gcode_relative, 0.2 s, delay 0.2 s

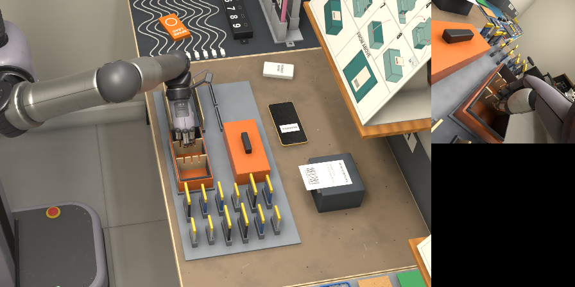R 479 -138 59, 1 -5 -100, -3 -100 5, 0, tips 12 32 105, 20 45 106, 5 45 106, -9 34 48. Base. Camera 280 -1317 1433, 15 64 -76, 98 -19 3

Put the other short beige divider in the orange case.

G91 G1 X0.1 Y4.5 Z19.1 A0.1 B0.1 C3.0 S13.4
M100 (thumb) 0.0 -2.1 0.0
M100 (index) 0.0 3.1 -0.1
M100 (middle) 0.0 3.3 0.3
M100 (ring) 0.0 0.0 2.9
